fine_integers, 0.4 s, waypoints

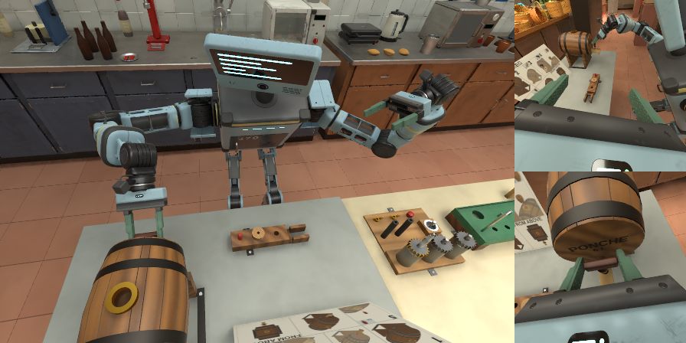R 619 -391 219, 74 1 -67, 2 -100 1, 57. L 419 304 401, 19 -93 -32, -96 -11 -25, 110. Base. Camera 959 -191 793, -67 15 -72, 17 98 5
61924,-39054,21948,-28667,-368,-12770,5703,41936,30376,40065,14688,-15707,13222,11000,0,0,0

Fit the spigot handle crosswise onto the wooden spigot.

61913,-39160,19588,-28667,-363,-12773,4735,41956,30385,40053,14689,-15707,13221,11000,6,3,1
